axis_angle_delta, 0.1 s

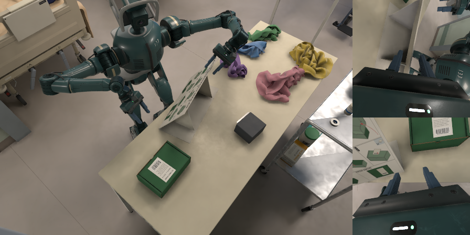R 422 -209 179, 52 25 -82, 43 -90 0, 60. L 418 203 264, -8 -69 -72, -75 -43 50, 44. Base. Camera 1071 -450 1248, -44 30 -85, 56 83 0

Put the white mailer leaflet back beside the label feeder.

right position: 0.0 0.0 0.0
left position: -0.2 -1.6 -1.6; rotation: -0.76 -0.49 0.43 0.1
base: 0.0 0.0 0.0
